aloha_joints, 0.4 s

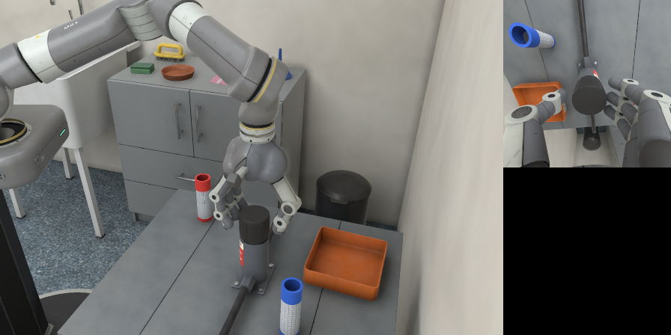R joints -22 67 -79 85 36 99 119, 642 -216 158, 0 0 -100, -88 47 0, 71, tips 0 -48 176, 30 45 178, 0 46 178, -30 45 178. Torso joints 763. Camera 632 -916 696, 0 85 -52, 100 0 0
[-0.387, 1.171, -1.382, 1.478, 0.625, 1.720, 2.078, 0.46, 0.000, -0.048, 0.176, 0.030, 0.045, 0.178, 0.000, 0.046, 0.178, -0.030, 0.045, 0.178, 0.763]

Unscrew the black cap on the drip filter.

[-0.398, 1.258, -1.481, 1.478, 0.674, 1.826, 2.436, 0.31, 0.000, -0.036, 0.176, 0.030, 0.033, 0.178, 0.000, 0.034, 0.178, -0.030, 0.033, 0.178, 0.763]
